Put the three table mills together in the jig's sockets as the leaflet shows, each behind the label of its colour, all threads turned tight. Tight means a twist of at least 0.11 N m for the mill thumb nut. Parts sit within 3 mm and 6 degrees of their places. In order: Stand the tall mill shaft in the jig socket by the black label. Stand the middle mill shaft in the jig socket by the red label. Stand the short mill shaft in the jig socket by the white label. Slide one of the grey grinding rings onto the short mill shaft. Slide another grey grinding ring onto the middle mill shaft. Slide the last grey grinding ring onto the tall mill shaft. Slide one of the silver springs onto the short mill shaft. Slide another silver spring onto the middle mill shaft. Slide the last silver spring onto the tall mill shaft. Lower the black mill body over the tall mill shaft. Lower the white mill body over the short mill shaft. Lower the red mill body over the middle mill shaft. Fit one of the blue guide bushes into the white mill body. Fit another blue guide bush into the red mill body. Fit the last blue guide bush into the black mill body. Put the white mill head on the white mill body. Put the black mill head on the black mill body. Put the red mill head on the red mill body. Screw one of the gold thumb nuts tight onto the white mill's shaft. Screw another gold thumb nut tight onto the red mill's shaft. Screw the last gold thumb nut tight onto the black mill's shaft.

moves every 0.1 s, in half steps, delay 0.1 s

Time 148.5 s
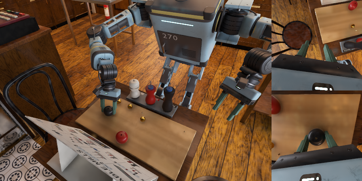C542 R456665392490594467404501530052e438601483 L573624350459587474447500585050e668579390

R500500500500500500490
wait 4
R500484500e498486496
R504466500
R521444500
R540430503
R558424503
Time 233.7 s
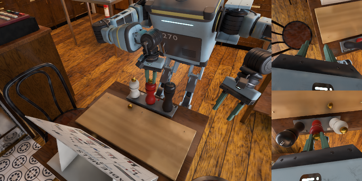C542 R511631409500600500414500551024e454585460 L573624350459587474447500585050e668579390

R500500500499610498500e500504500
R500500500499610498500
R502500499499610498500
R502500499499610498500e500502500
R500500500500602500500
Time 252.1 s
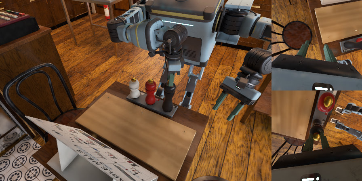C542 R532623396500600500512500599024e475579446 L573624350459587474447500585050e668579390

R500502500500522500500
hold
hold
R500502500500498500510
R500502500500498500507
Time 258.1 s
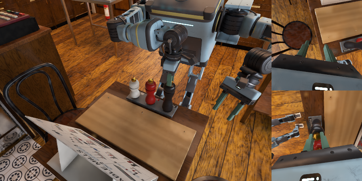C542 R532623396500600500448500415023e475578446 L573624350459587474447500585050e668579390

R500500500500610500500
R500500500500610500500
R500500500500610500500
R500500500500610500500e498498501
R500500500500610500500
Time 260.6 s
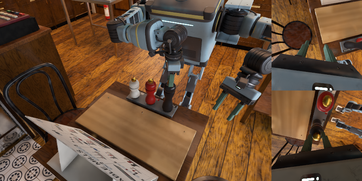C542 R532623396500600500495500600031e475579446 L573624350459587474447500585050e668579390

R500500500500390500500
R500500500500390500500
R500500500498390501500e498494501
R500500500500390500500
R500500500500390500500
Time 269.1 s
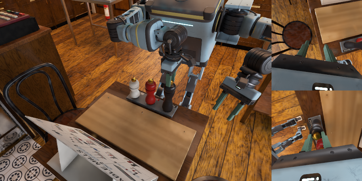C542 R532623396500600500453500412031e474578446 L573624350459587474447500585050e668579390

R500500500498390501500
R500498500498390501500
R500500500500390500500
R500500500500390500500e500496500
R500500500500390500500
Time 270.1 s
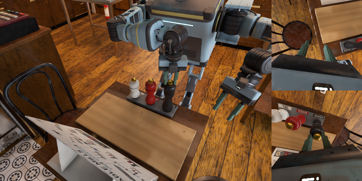C542 R532623396500600500600500502031e475578446 L573624350459587474447500585050e668579390

R500500500499398498500e496496502
R500500500500436500500
hold
hold
R500500500500500500478
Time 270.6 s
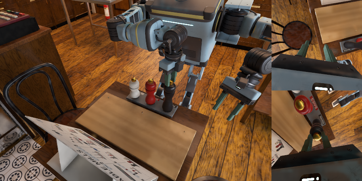C542 R532623396500600500575500566031e474578446 L573624350459587474447500585050e668579390

hold
hold
hold
R500500500500508500500
R500500500500546500500
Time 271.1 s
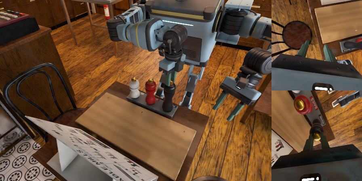C542 R532623396500600500575500566023e474578446 L573624350459587474447500585050e668579390

R500500500500588500500
R500500500500606500500
R500500500500610500500e500498500
R499500498500610500500
R499500498500610500500
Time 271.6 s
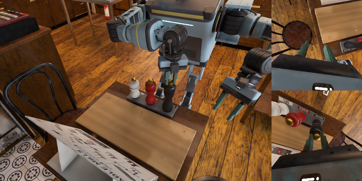C542 R532623396500600500600500497023e474578446 L573624350459587474447500585050e668579390

R500500500500610500500e498498501
R500500500500610500500
R500500500500610500500
R500500500500610500500e500498500
R500500500500610500500
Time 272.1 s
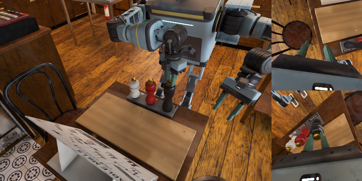C542 R532623396500600500547500412023e474578446 L573624350459587474447500585050e668579390

R499500498500610500500
R499500498500610500500e500498500
R500500500500610500500
R498500501500610500500
R498500501500610500500
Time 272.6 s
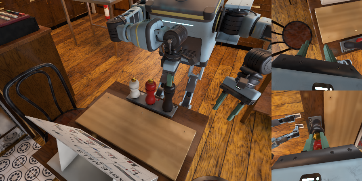C542 R532623396500600500448500415023e474578446 L573624350459587474447500585050e668579390

R500500500502608499500e500496500
R500500500502610499500
R500500500500610500500
R500500500500610500500
R500500500500610500500e500498500
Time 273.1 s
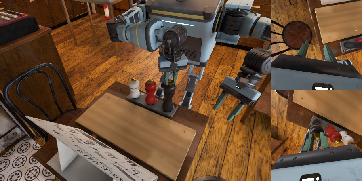C542 R532623396500600500400500502023e474579446 L573624350459587474447500585050e668579390

R500500500500610500500
R500500500500610500500
R500500500500610500500e500500500
R500500500500610500500
R500500500500610500500
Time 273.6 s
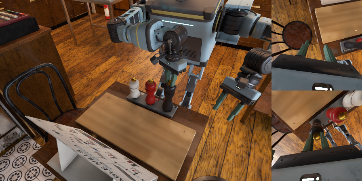C542 R532623396500600500451500587023e475579446 L573624350459587474447500585050e668579390

R500500500500608500500e498498501
R500500500500602500500
R500500500500564500500
R500500500500522500500
hold
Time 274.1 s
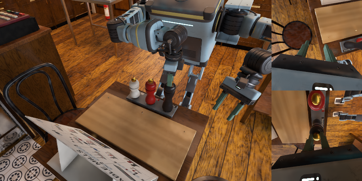C542 R532623396500600500538500593023e475579446 L573624350459587474447500585050e668579390

hold
R500500500500500500510
R500500500500500500508
hold
hold
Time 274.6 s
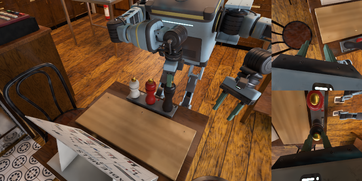C542 R532623396500600500539500592031e475579446 L573624350459587474447500585050e668579390

R500500500500478500500
R500500500500438500500
R500500500500410500500
R500500500500402500500e500494500
R500500500500400500500
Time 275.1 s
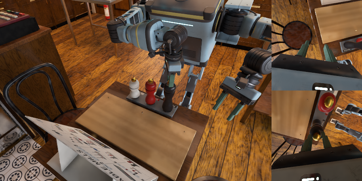C542 R532623396500600500491500600031e475579446 L573624350459587474447500585050e668579390

R500500500500400500500
R500500500500402500500
R500500500500402500500e500496500
R500500500500400500500
R500500500500400500500
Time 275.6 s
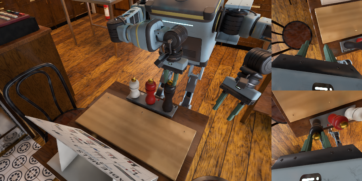C542 R532623396500600500414500551031e475579446 L573624350459587474447500585050e668579390

R500500500500402500500
R500500500500402500500e500496500
R500500500500400500500
R500500500500400500500
R500500500500402500500e500498500
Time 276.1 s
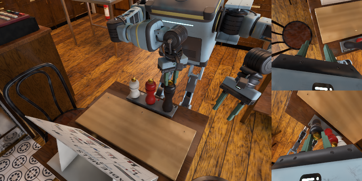C542 R532623396500600500408500460031e475578446 L573624350459587474447500585050e668579390

R500500500500402500500
R500500500500402500500
R500500500500400500500e500498500
R500500500500400500500
R500500500499402498500
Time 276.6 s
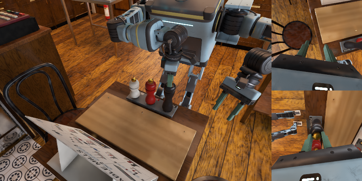C542 R532623396500600500478500402031e475578446 L573624350459587474447500585050e668579390

R500500500499424498500
R500500500498464501500
R500500500
R500500500500500500500
R500500500500500500477
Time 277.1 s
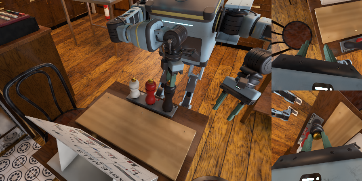C542 R532623396500600500522500402031e474579446 L573624350459587474447500585050e668579390

hold
hold
hold
R500500500500524500500e500492500
R500500500500568500500
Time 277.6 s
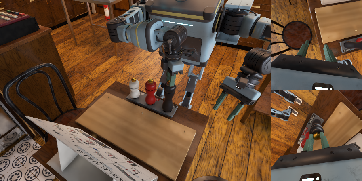C542 R532623396500600500520500402024e474579446 L573624350459587474447500585050e668579390

R499500498500598500500
R500500500502606499500
R500500500500608500500e500498500
R500500500500606500500
R500500500500606500500
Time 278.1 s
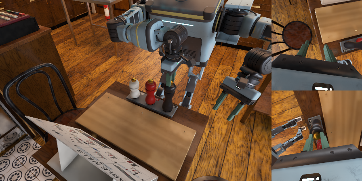C542 R532623396500600500434500425024e475578446 L573624350459587474447500585050e668579390

R500500500500608500500e498498501
R500500500500608500500
R499500498500608500500
R499500498500608500500e500500500
R498500501500608500500
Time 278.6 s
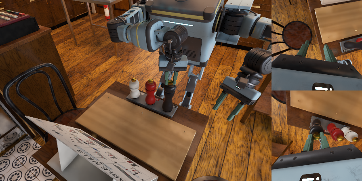C542 R532623396500600500401500517024e475579446 L573624350459587474447500585050e668579390

R498500501500608500500
R500500500500608500500e500498500
R500500500500610500500
R500500500500610500500
R500500500500584500500
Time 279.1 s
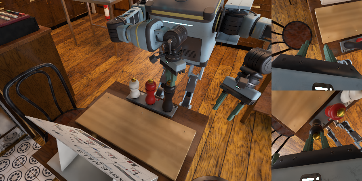C542 R532623396500600500462500593025e475579446 L573624350459587474447500585050e668579390

R500500500500542500500
hold
hold
R500500500500502500512
hold
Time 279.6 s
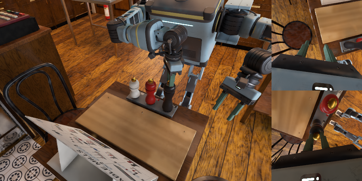C542 R532623396500600500489500599023e475579446 L573624350459587474447500585050e668579390

hold
hold
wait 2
R498484501
R495466503
R472450515e474470514
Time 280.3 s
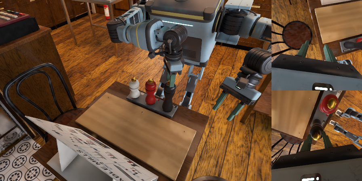C542 R532622396500600500490500600035e475579446 L573624350459587474447500585050e668579390

R445444529500500500505e449460527
R424452541e427448546
R415468548500500500507e419456557
R409476551e421478560
R406486553502500499503e425494563
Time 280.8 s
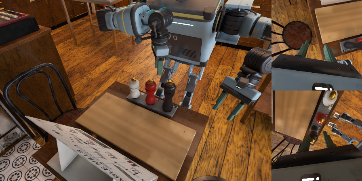C542 R516609404500600499490501600043e460568456 L573624350459587474447500585050e668579390

R406488553
R406492553502500499504
R406494553
R406496553503500501503e444494582
R407498552e450490585
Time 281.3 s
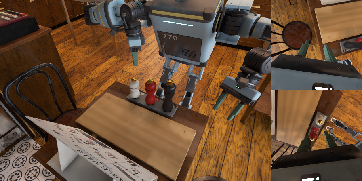C542 R491606419501600499490501600050e440569476 L573624350459587474447500585050e668579390

R407498552500500500503
R405502551
R405506551501500502503
R409514551
R416518547
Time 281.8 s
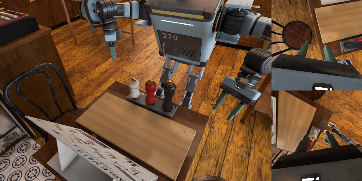C542 R465607434501600500490500599059e429570500 L573624350459587474447500585050e668579390

R440522532
R468524517
R488516507
hold
hold
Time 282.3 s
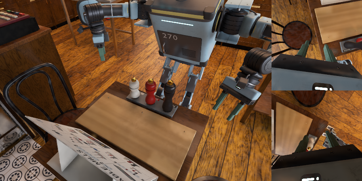C542 R452612442500600500490500599059e426574512 L573624350459587474447500585050e668579390

hold
hold
hold
hold
hold
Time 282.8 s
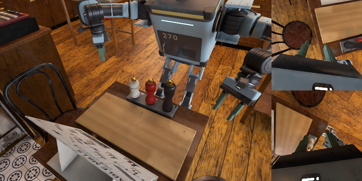C542 R452612442500600500490500599059e426574512 L573624350459587474447500585050e668579390

hold
hold
hold
hold
hold
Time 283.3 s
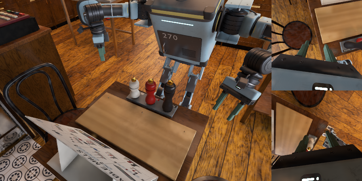C542 R452612442500600500490500599059e426574512 L573624350459587474447500585050e668579390

done
